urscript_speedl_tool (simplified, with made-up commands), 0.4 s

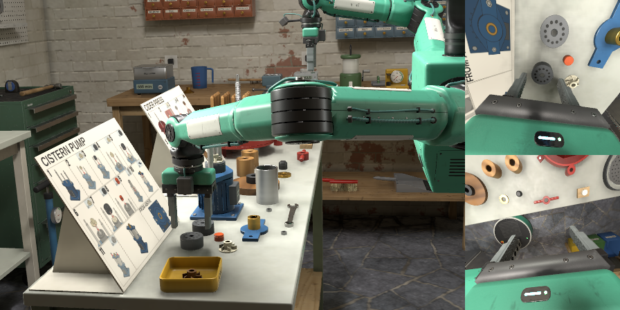R 250 200 2112, 0 100 0, 18 0 98, 110. L -111 465 1364, -1 100 -1, 98 1 -18, 66. Base. Camera 521, -1 23 97, 100 4 0

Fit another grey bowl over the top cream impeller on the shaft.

right: speedl(in_tool([0.000, 0.000, 0.000, 0.00, 0.00, 0.00]), a=5)
right: rq_move(0)
left: speedl(in_tool([0.000, -0.001, 0.066, -0.01, 0.02, 0.00]), a=5)
left: rq_move(103)
set_base([0.000, 0.000, 0.000])
